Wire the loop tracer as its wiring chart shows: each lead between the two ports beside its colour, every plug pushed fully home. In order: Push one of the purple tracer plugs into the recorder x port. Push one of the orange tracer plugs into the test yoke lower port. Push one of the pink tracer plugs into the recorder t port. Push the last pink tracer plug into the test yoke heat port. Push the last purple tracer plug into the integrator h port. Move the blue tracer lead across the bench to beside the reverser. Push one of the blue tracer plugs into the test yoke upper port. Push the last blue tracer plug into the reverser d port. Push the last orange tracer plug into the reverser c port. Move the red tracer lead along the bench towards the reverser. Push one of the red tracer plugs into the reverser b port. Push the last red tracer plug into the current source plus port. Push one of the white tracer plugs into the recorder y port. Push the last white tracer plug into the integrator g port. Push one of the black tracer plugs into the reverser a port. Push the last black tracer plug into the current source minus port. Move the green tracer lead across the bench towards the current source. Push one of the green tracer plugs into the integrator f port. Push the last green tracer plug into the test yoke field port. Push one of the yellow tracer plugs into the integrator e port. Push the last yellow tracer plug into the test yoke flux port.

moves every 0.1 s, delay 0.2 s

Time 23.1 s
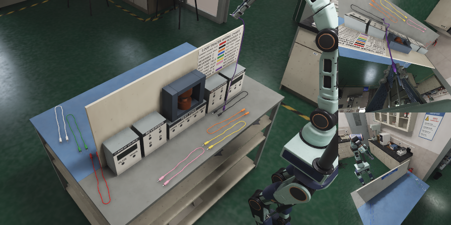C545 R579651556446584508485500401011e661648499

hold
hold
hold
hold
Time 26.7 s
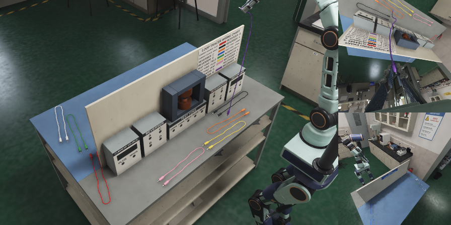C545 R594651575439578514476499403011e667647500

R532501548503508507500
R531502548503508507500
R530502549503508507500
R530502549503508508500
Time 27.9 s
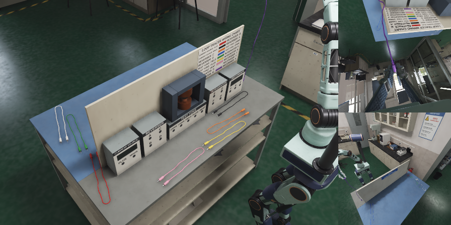C545 R633660638430554547444499417011e678657524

R521549481495503493500
R522547475494502492500e497487475
R522547472493501491500
R520546471493500491500
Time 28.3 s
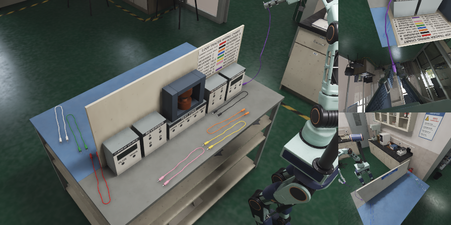C545 R642679636437559550438500422011e679653516

R518545470493499492500
R515545470493499492500
R512548469493500491500
R507548470493500492500
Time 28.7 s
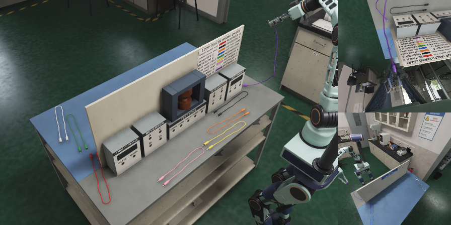C545 R651699623444571544438500422011e679648506

R501548471494501492500
R496551472494501492500
R489551474494501493500
R485549477494501493500
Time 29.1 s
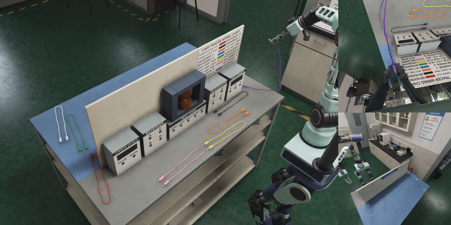C545 R653721610454580538437500422011e679646499

R483549480494501493500
R481550483495501494500
R479552486495500494500
R478552488494500494500
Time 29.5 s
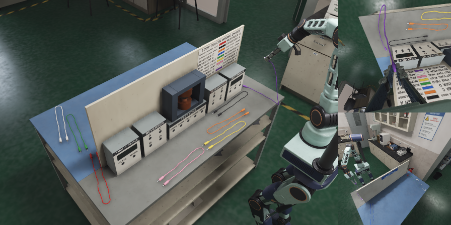C545 R646743601462587531436500423011e676646498

R478552491495500494500
R478552493496500494500
R478552495496502494500
R478552496496504495500
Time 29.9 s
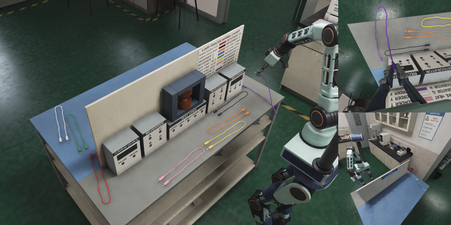C545 R637765596470592524436500423011e671649507

R479550499497506497500
R480547501498507498500
R481539505499507499500
R481531508500507499500
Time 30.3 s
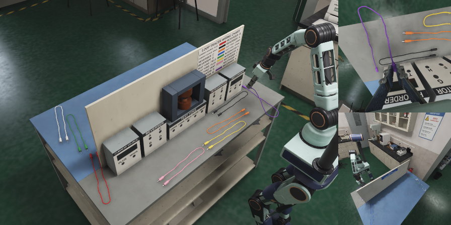C545 R627788595478595521431500427011e660657520

R485519510500505500500
R488511511
R493505507
hold
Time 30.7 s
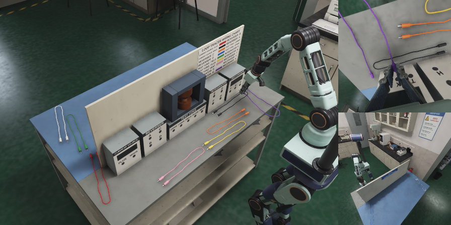C545 R620800599481596522425500434011e651666528

hold
R500499500
R500500501
R498499504
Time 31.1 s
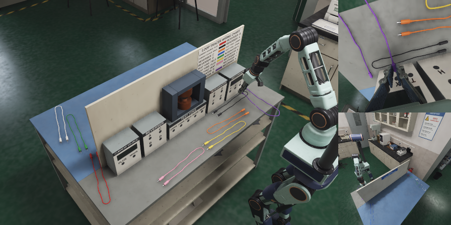C545 R619801600481596522425500433011e649668530

R497498508
R495499509
R494500508
R494500507
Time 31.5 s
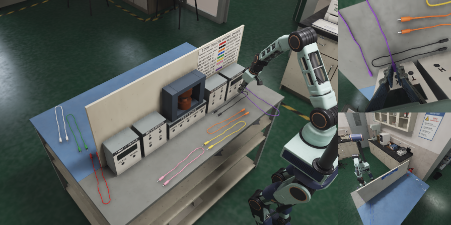C545 R618800602481596522425500433011e649668530

R494499508
R493500509
R492499509
R492499509
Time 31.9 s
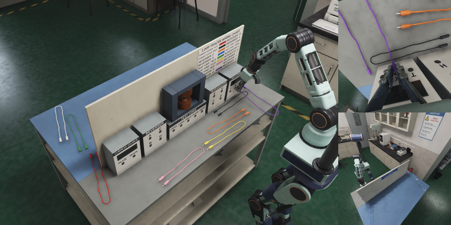C545 R615800605481596521425500433011e647670531

R491499510
R490499511
R491499510
hold
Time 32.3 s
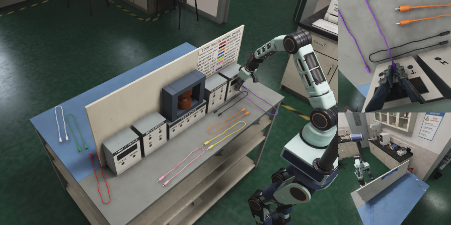C545 R613800607482596520425500433011e645672533

hold
R495499506
R498499502
R499499501
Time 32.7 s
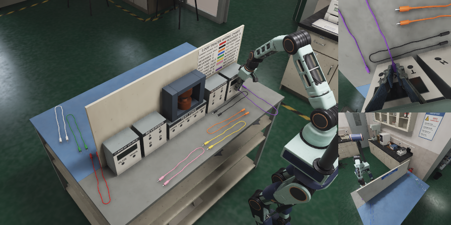C545 R613800607482596519426500433011e644673533

R501499499e500497498
hold
hold
hold
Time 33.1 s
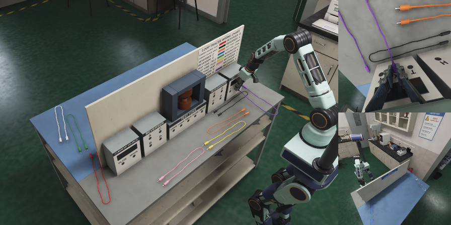C545 R613800607481596521426500433011e645672532

R500499499500500500514
R501499499500500500513
hold
hold
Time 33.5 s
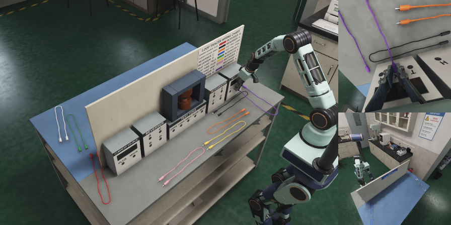C545 R613800607481596521425500433017e645672532

R501494499
R503483496500501500500
R505478490500506500500
R507482482500514500500
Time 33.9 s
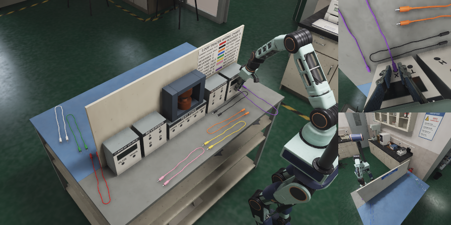C545 R614798607481596522425500433024e645671531

R507491478499521500500
R507499477499524500500
R505504478499525499500
R504505478499527499500
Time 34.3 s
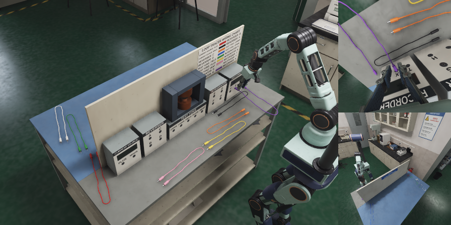C545 R617792599486596525412499452024e644664522

R503504480500527499500
R503504481500526499500
R502504481499526500500
R503504481499526500500
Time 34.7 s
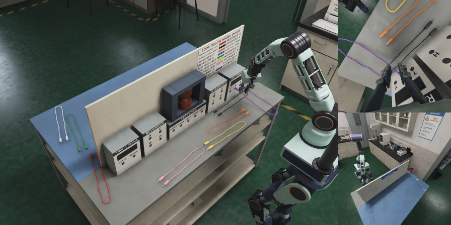C545 R619793590497596528400500490024e634664511

R503504481499526499500
R503505481499526499500
R503505481499527500500
R503505481499526500500
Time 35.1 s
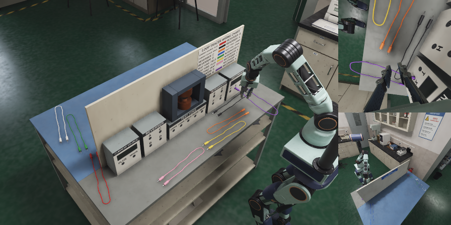C545 R620795581508596526404500529024e623667501

R503505481499526500500
R503506482500525500500e481517483
R503506484500523500500
R503506485499520500500
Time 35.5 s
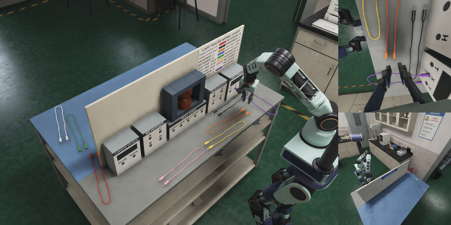C545 R621797573516597520423500563024e614673492

R502508489499516500500
R502514493500511500500
R501514496500506500500
hold
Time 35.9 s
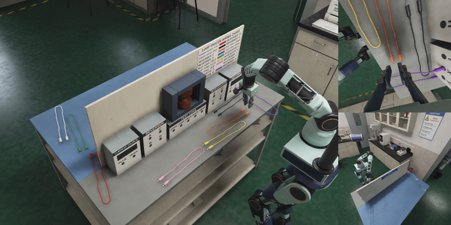C545 R622800568521597515443500582024e609678488

hold
hold
hold
R497502497
R494504494
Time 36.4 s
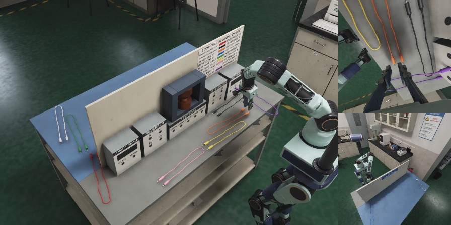C545 R622803567522597514446500584024e607681489

R492507492
R491511492
R493515494
R496518497
